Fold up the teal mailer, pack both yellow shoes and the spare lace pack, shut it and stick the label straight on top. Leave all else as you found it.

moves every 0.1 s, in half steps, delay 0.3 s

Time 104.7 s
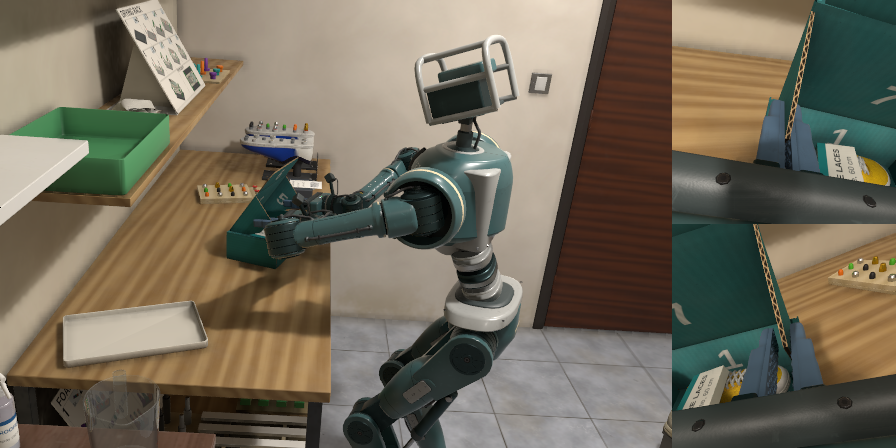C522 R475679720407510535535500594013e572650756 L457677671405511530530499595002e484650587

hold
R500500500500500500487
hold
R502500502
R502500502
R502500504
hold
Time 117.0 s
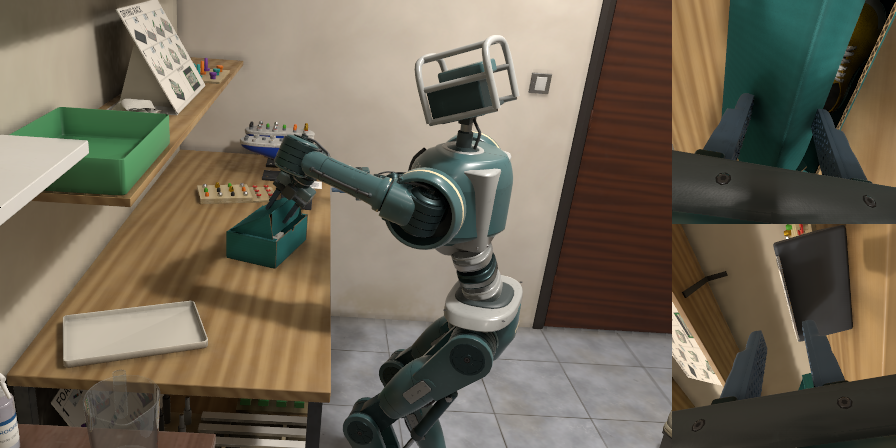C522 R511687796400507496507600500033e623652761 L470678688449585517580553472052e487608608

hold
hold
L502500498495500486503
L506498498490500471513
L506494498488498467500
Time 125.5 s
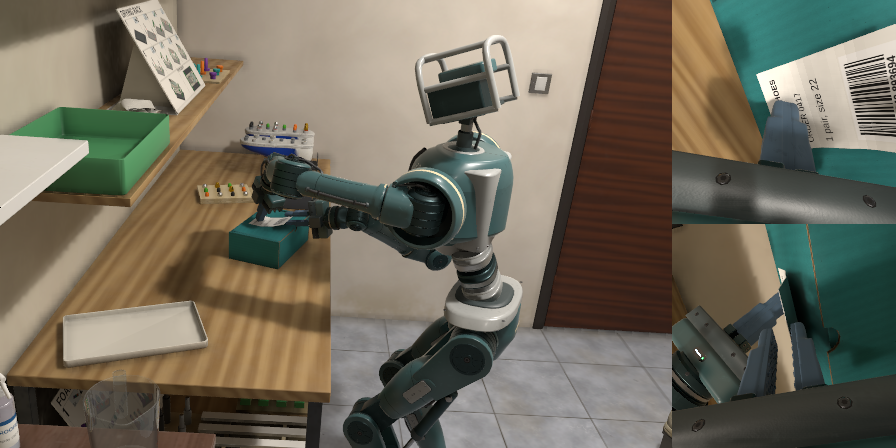C522 R478681692407520532519598494014e591703698 L456686700473589536553545428000e484621608

R543484543498494494500e528496552 L502508500
R535480563499492490500e522488576 L508494497
R528478574499490490500e518480584 L519480493
R528476576497490490500e521472588 L525482492
R530476579497490490500e523466590 L527496490
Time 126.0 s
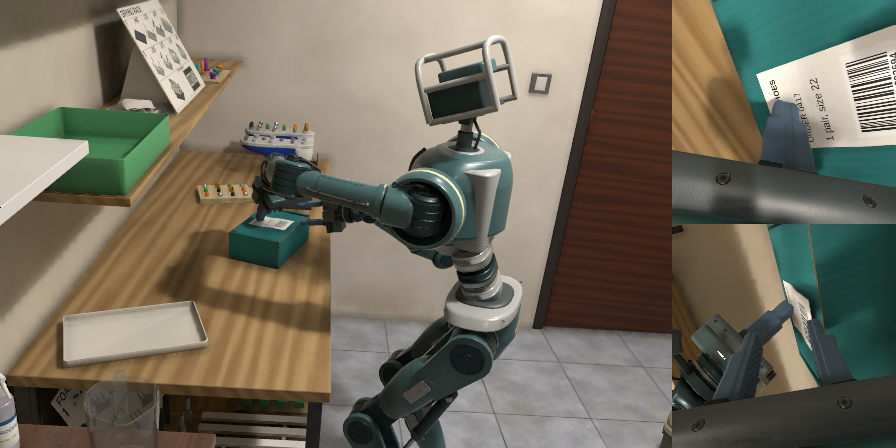C522 R488678697407525529523597493045e598704703 L457685700473590536553545428000e484621608

R528478578497490488500e527460588 L527508490
R528480578499490488500e532452585 L525510490
R530478577499490490500e540446579 L517514493
R529480570497492490500e541446571 L504518498
R517488543496494494500 L500514500
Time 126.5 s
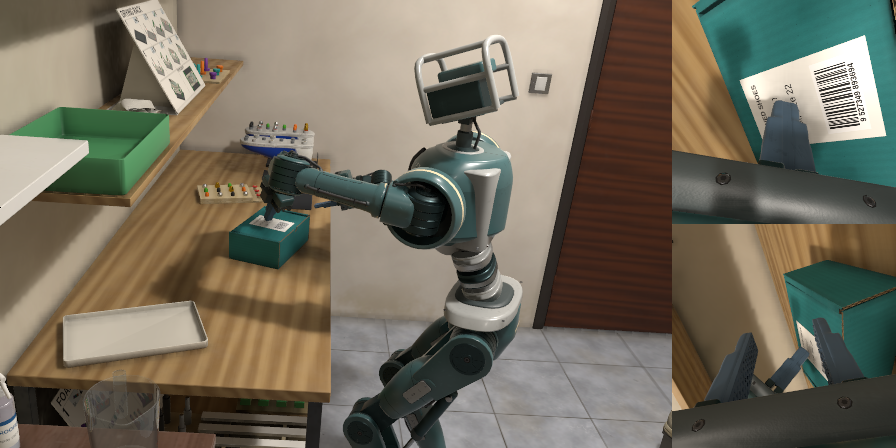C522 R496671719408535519534594493050e604695727 L464684697474590536553544428000e484618605

L502506500
L510492497
L521478492
L527482490
L529496490
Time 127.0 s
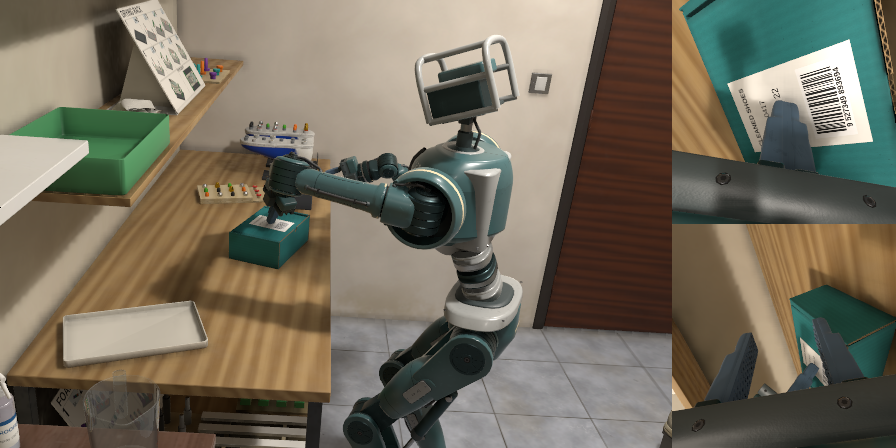C522 R501667732410541514540591494050e612684742 L465686697474590536553545428000e483619604

L529508490
L527510490
L516516495
L506522498
L502516500
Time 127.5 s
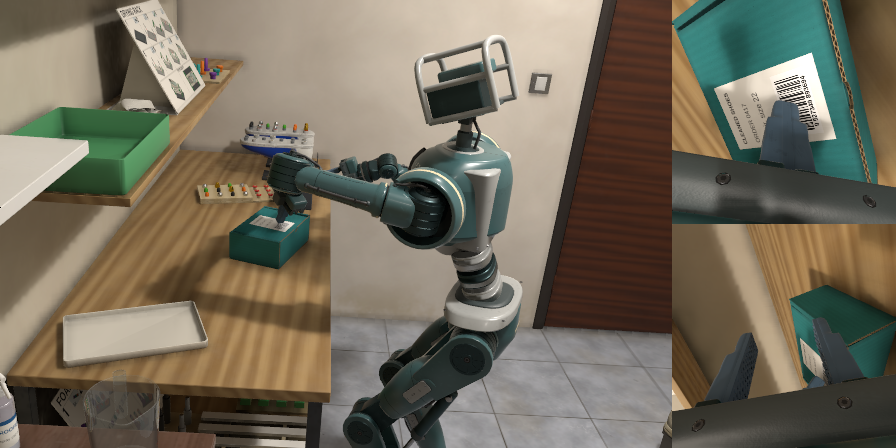C522 R501668732410540514540591493050e612685742 L473684694474590536553544428000e483616602

hold
hold
L502482498e502482498
L502456494498502500530
L504438474
L510440451
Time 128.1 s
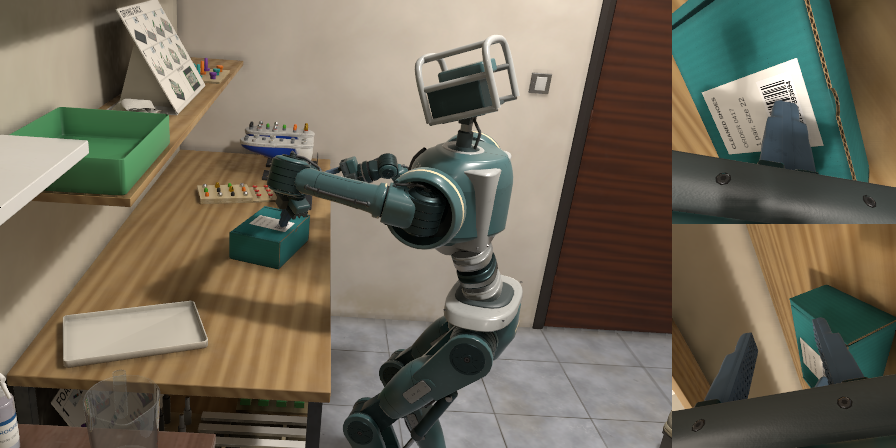C522 R501668731410540514540591493050e612685742 L474686693474589536553545428000e483618602

L511448429
L512458417
L513460413e509472412
L513460411
L513460411
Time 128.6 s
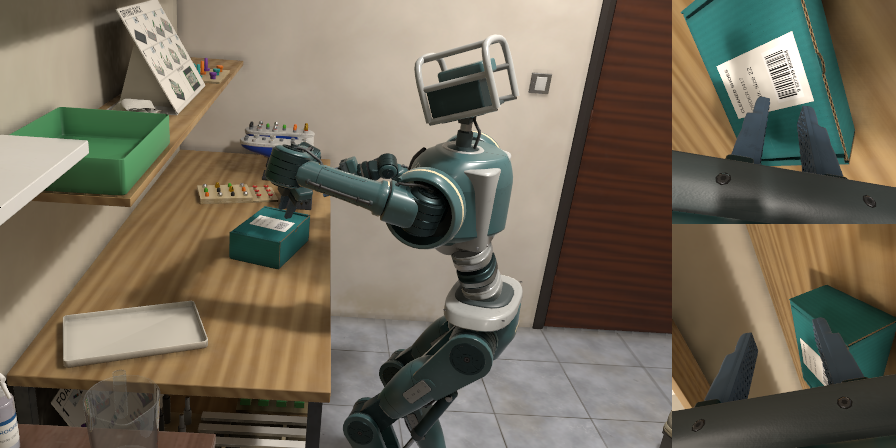C522 R500668731410540514540591493050e612685742 L476672683474590536552544427030e483609590

L512464419
L508480450
L503494484
hold
hold
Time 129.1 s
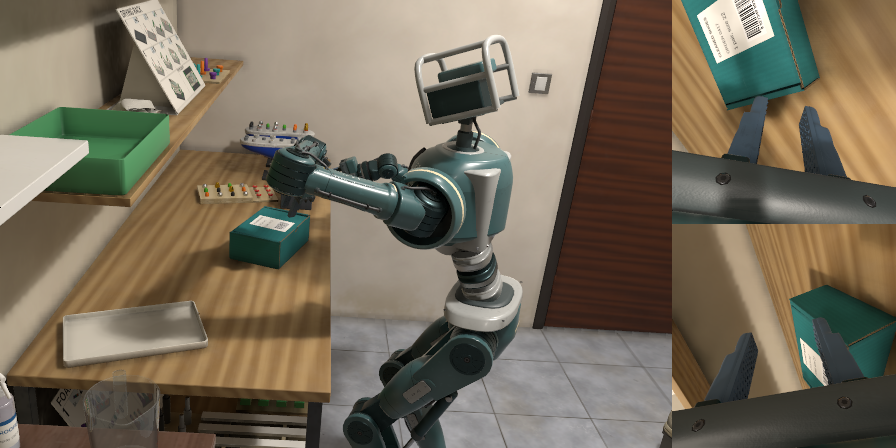C522 R501668731410540514540591493050e612685742 L480661659474589536552545428030e487604565

hold
hold
hold
hold
hold
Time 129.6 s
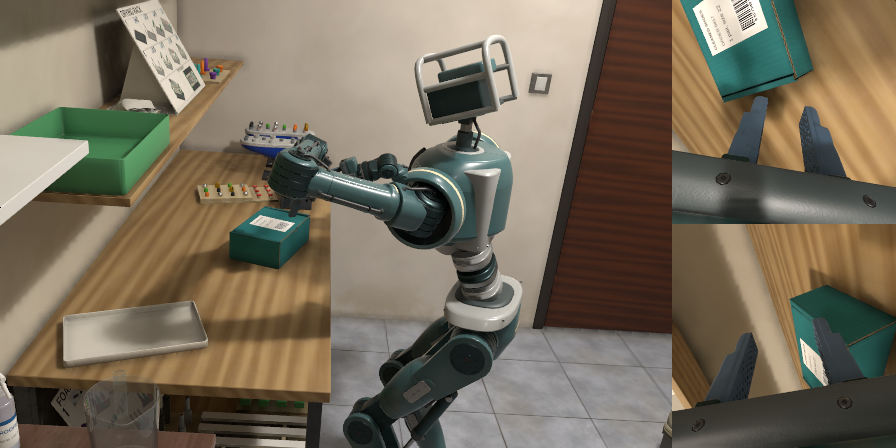C522 R501668731410540514540591493050e612685742 L481660657474590536553544427030e488604563

hold
hold
hold
hold
hold
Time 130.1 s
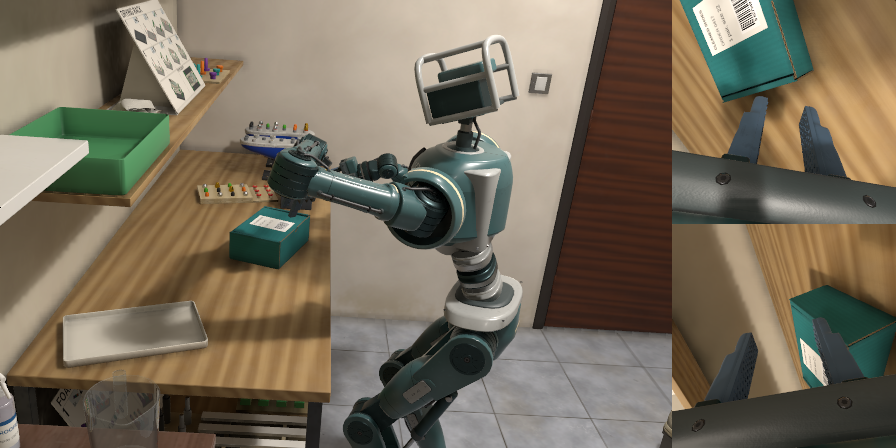C522 R500668731410540514540591493050e612685742 L481660657474590536553544427030e488604563

done
